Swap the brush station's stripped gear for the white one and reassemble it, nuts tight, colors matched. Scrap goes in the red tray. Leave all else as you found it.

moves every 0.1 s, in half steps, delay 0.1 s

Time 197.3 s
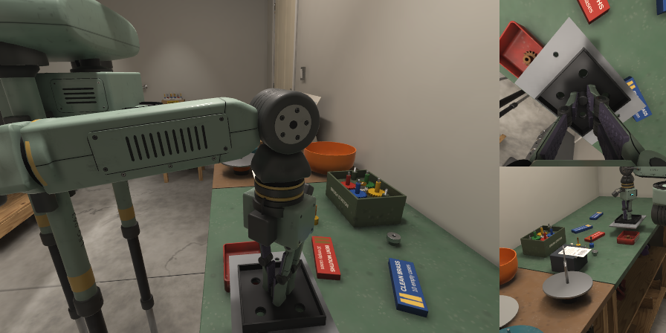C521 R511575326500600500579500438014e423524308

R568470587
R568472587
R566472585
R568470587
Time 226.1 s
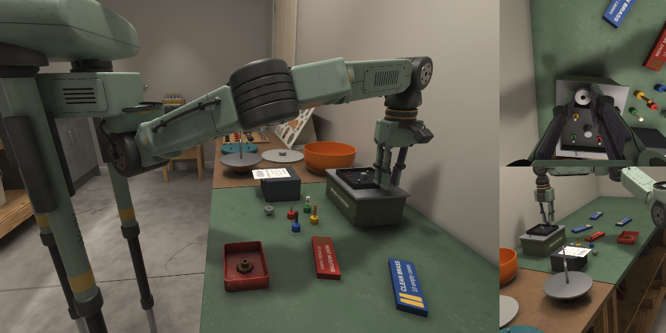C521 R585565395500600500401500490025e505511352

R500498502500606500500
R500498502500598500500
R500498502500562500500
R500498502500526500500
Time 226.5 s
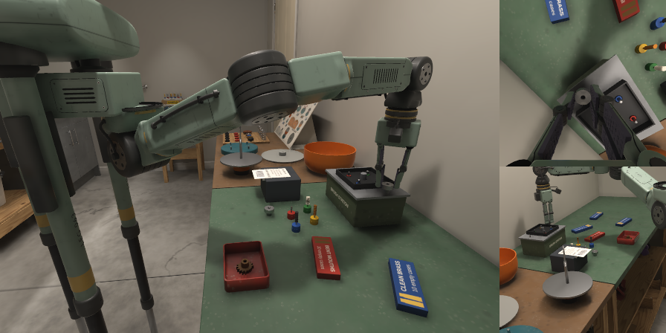C521 R585565395500600500420500560025e505508354

hold
hold
R500498502502498500510
R500498502502498500508
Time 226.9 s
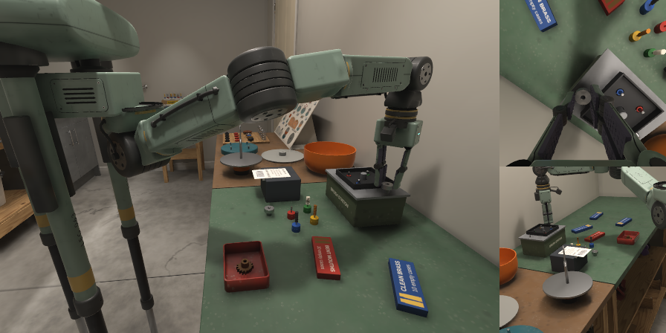C521 R585565395500600499428500569025e504507354

hold
hold
R500502498500492500500
R500500498500456500500
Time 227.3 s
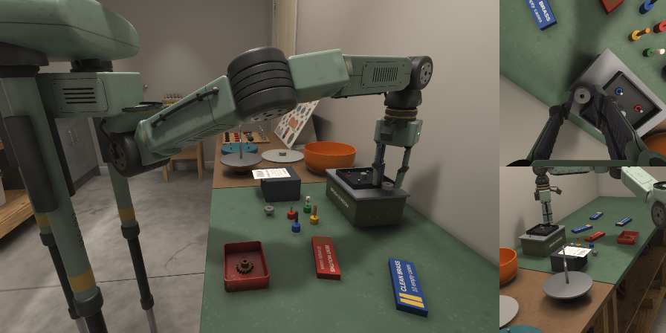C521 R585565396500600500427500569034e505507354

R500500500500418500500
R500500500500398500500
R500500500500392500500
R500500500500392500500
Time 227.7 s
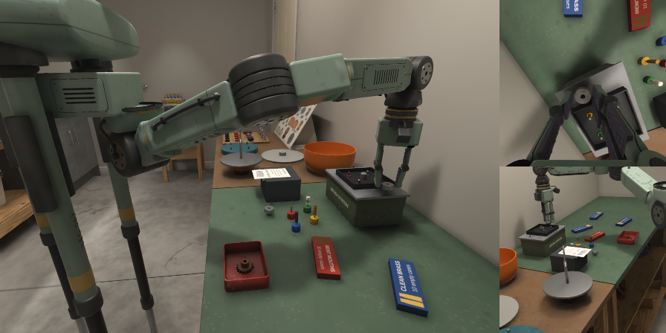C521 R585565396500600500406500535033e505510353

R500500500500394500500
R500502500500394500500
R500502500500392498500
R500500500500394498500
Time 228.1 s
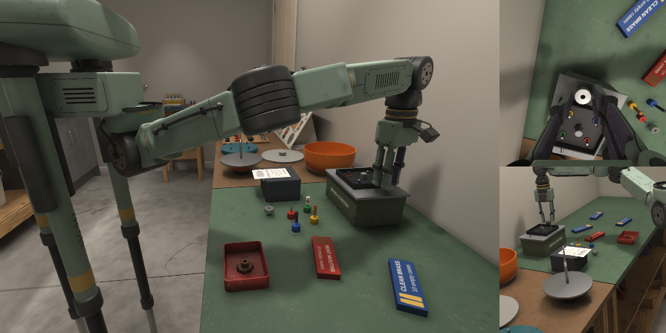C521 R585565395500600500414500449033e506513352

R500500500500392500500
R500500500500394500500
R500500502500394500500
R500500500500392500500
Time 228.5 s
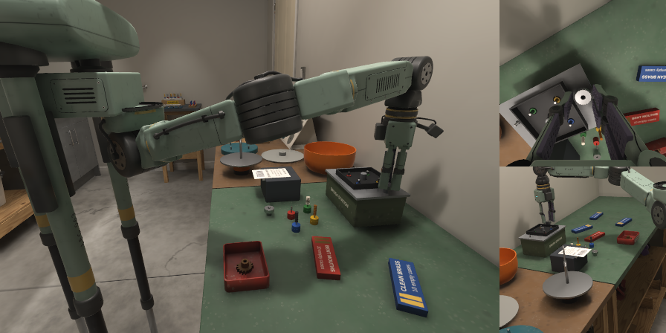C521 R585565395500600500465500406033e507516351

R500500500500392500500
R500500500500394500500
R500500500500400500500
R500502500500436500500
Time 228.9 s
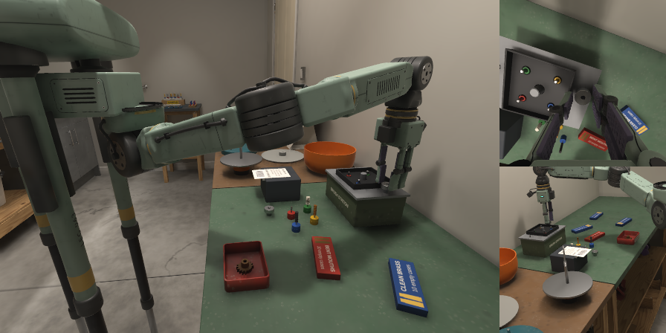C521 R585565395500600500550500413033e507519351

R500500500500476500500
hold
R500500500500500500485
hold
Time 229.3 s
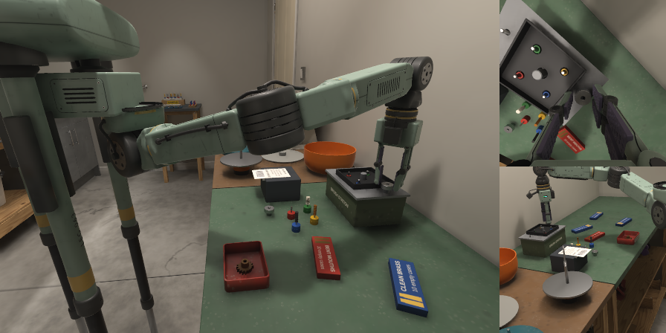C521 R585565395500600500573500432033e508520351

hold
hold
hold
hold
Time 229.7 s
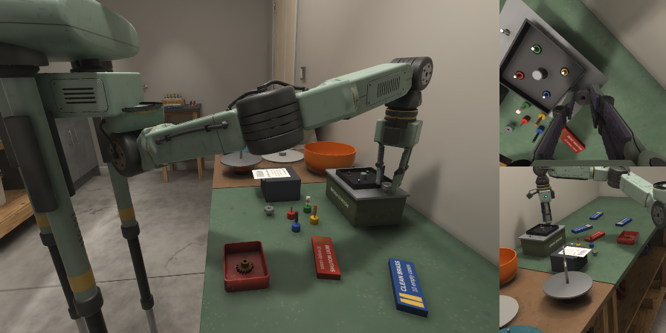C521 R585565395500600500573500431026e508520351

R500500500500508500490
R500500500500540500500
R500500500500576500500
R500500500498594500500
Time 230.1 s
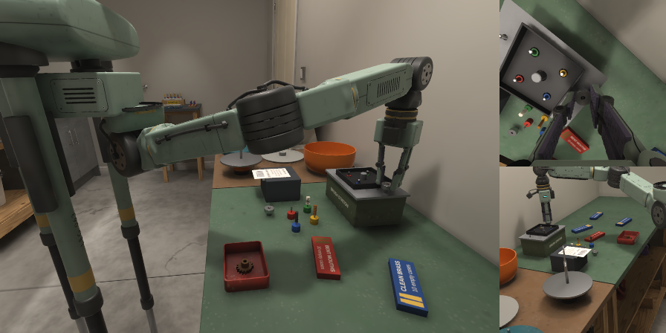C521 R585565395500600500564500423025e508519351

R500500500498596500500
R500500500500594500500
R500500500500596500500
R498500500500598500500
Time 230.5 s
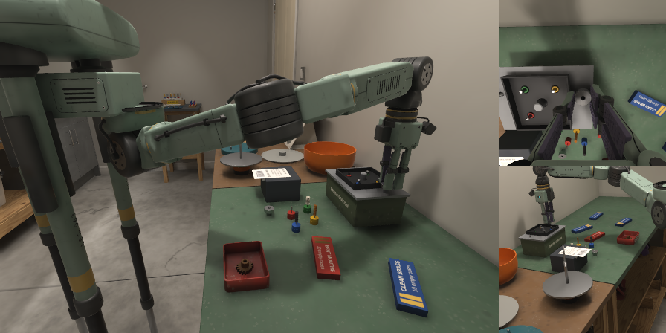C521 R585565395500600500500500400025e507517351

R498500500500598500500
R498498502500596500500
R498498502500594500500
R498498502500580500500
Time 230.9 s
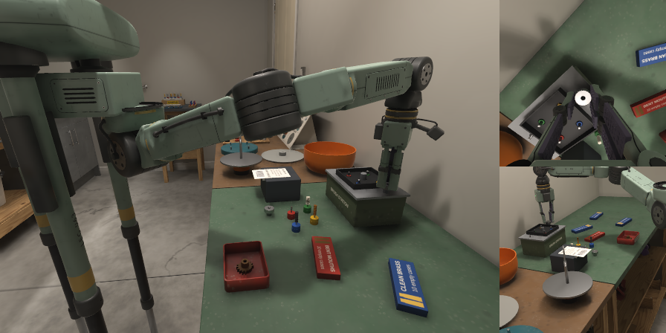C521 R585565395500600500435500424025e506514351

R498498502500566502500
R498498502500558502500e502498504
R498498502500556500500
R498498502500556500500
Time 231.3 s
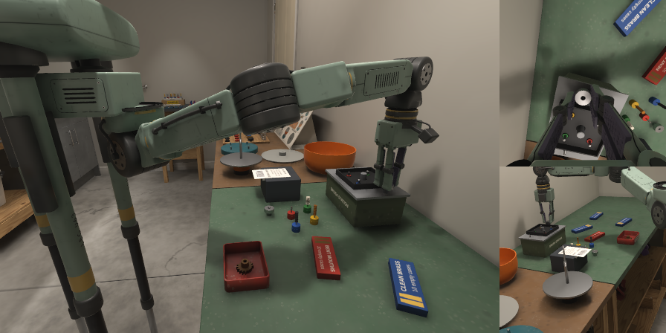C521 R585565395500600500406500467025e506513352

R500498502500558500500
R500498504500558502500
R500498504502552500500
R500498504502534500500
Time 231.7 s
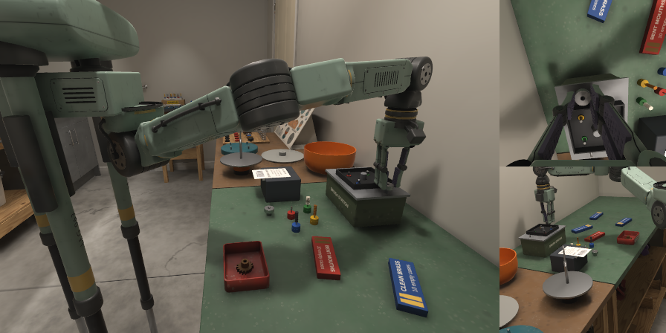C521 R585565395500600499400500507025e505511352

R500498504502516500500
hold
hold
R500498504500502500510
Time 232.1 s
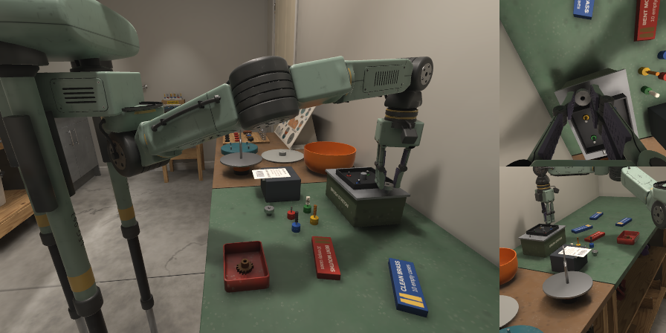C521 R585565395500600500402500522025e505510352

R500498504500502500509
hold
hold
R502496500502498500500
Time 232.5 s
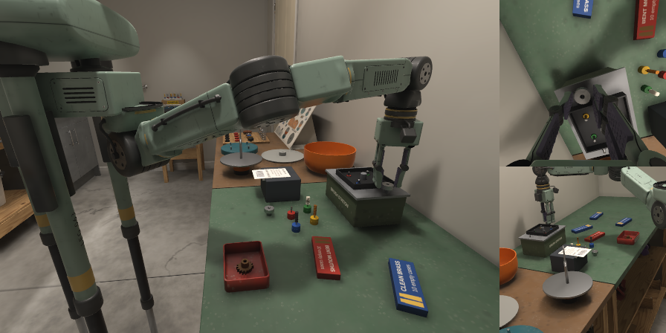C521 R585565396500600499403500522034e505510353

R500478500502488500500
R494458501500474500504
R472460505500452500500
R447480510500430500500
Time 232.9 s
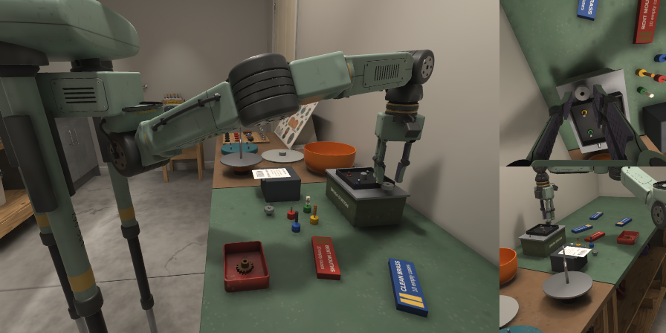C521 R584561395500600500401500513035e505509353

R421496515500412500500
R403504517500402500500
R395508519500396500500
R394510520500394502500e462520446
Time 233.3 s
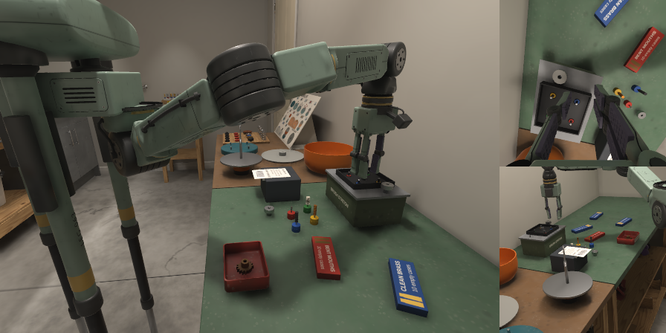C521 R569558398501600500411500454038e497507343

R394518520500394502500e468530451
R394526520500392502500e471536453
R397532519500394502500e477544458
R397538519500394502500
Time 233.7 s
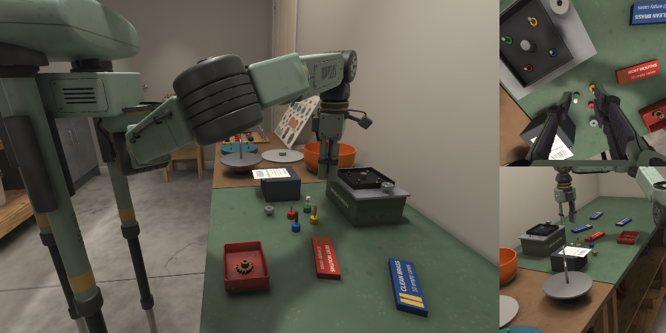C521 R549561402501600500460500409038e489512332

R401542519500396504500
R399542519498394502500
R407540516500402502500
R415538515500410502500
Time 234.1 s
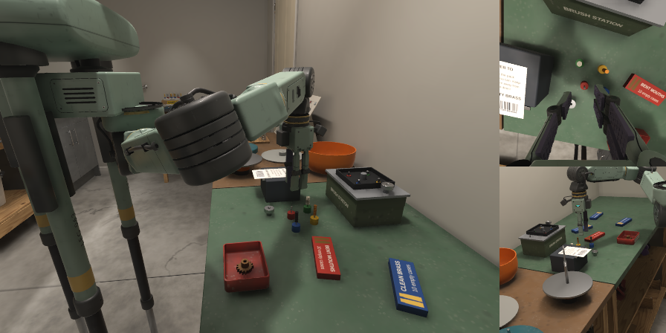C521 R528569405501600500535500406038e486522325

R441536510500436502500
R469530507500466502500
R488520503500486504500
R498510500
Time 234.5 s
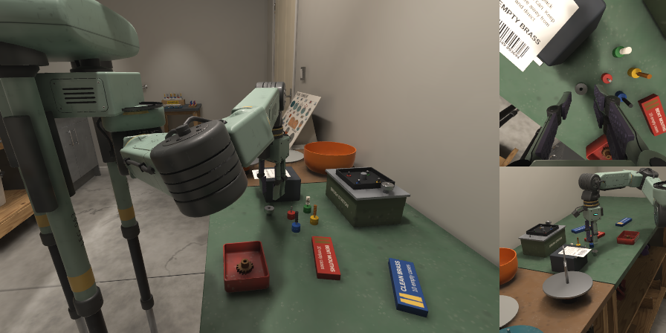C521 R512577408501600500581499441038e485529323

hold
hold
R500500500
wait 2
R498522500
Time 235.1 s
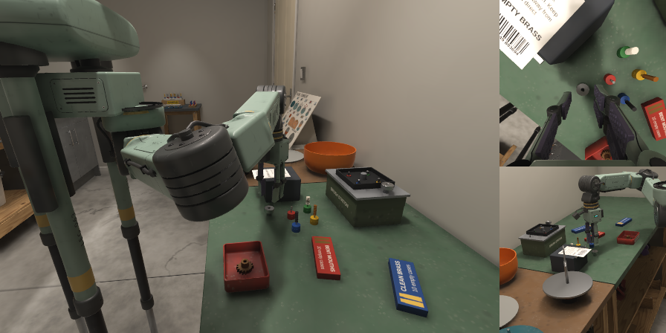C521 R512579408500600500582500443038e485530323

R498544500
R498550500
R500540500
R500522500
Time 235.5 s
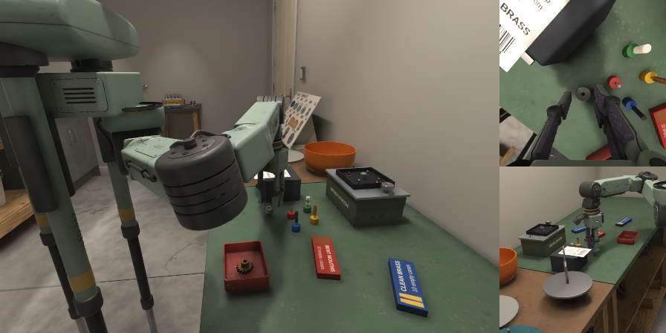C521 R511586408499600500582501442038e485534322

hold
hold
R500498500500500498462
hold
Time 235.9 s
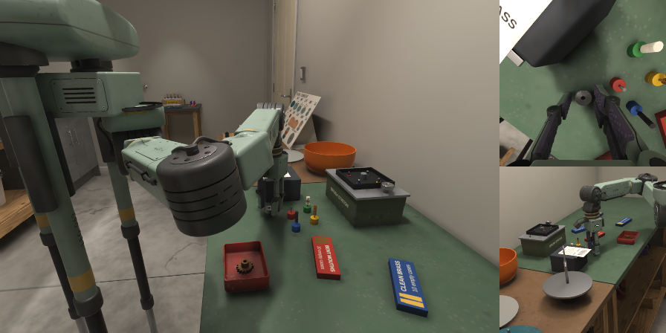C521 R511589408500600500582500443038e485535322

R500500500500500500500
hold
hold
hold
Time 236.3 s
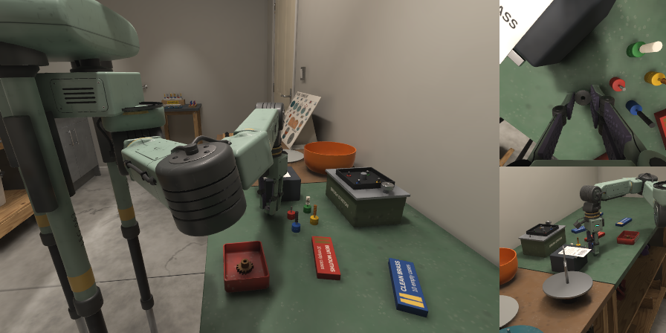C521 R511589408500600500582500442026e485535322

hold
hold
hold
hold
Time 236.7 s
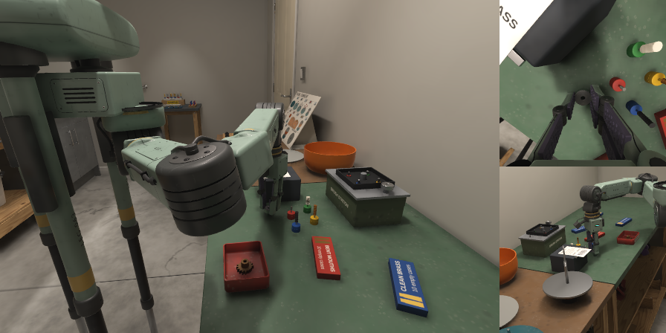C521 R511589408500600500582500443026e485535322

R500474500500488500500
R502446500500474500500e505488506
R515418504500448500500e509466511
R529406511500424500500e513436523
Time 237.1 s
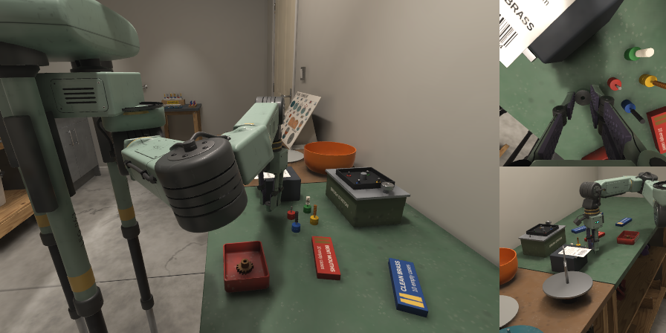C521 R511583408500600500587500450025e485533322

R555414522498410500500e522422534
R578438532500408500500e541450548
R595456538500408500500e548462555
R603468539500410500500e557486560
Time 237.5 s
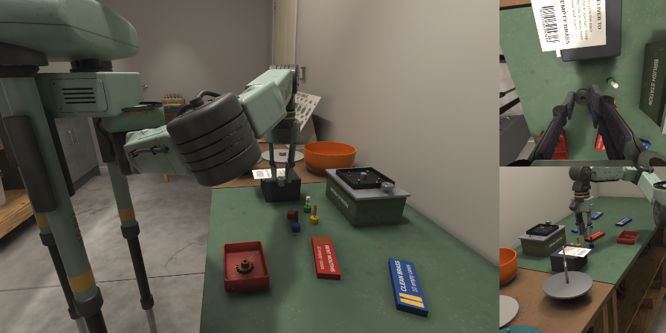C521 R522566412500600500600500509025e490521329

R601474539500414498500e559502564
R601478539500414498500e549486565
R603478539500414498500e546482569
R605478539502412498500e548496575
